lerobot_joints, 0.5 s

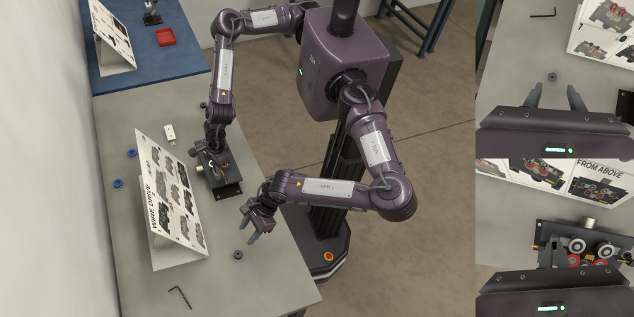R joints 100 -8 -126 79 -54 16 -24, 458 69 116, 0 0 -100, 39 -92 0, 8. L joints 84 87 -114 126 -44 -36 -50, 407 354 121, 42 11 -90, 25 -97 0, 50. Torso joints 892. Base. Camera 551 924 1224, -12 -62 -77, -98 20 0
{"right_j1.pos": 100.0, "right_j2.pos": -8.4, "right_j3.pos": -126.3, "right_j4.pos": 78.7, "right_j5.pos": -54.1, "right_j6.pos": 16.3, "right_j7.pos": -23.8, "right_grip.pos": 8, "left_j1.pos": 83.5, "left_j2.pos": 86.8, "left_j3.pos": -114.1, "left_j4.pos": 125.6, "left_j5.pos": -43.7, "left_j6.pos": -36.1, "left_j7.pos": -50.1, "left_grip.pos": 45, "t1.pos": 891.6, "forward.pos": 0.0, "left.pos": 0.0, "turn_left.pos": 0.0}

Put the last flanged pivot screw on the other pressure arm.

{"right_j1.pos": 97.8, "right_j2.pos": -7.8, "right_j3.pos": -124.7, "right_j4.pos": 77.4, "right_j5.pos": -56.1, "right_j6.pos": 14.6, "right_j7.pos": -25.7, "right_grip.pos": 0, "left_j1.pos": 83.7, "left_j2.pos": 86.9, "left_j3.pos": -114.0, "left_j4.pos": 125.7, "left_j5.pos": -44.0, "left_j6.pos": -36.1, "left_j7.pos": -50.0, "left_grip.pos": 45, "t1.pos": 890.5, "forward.pos": 0.0, "left.pos": 0.0, "turn_left.pos": 0.0}
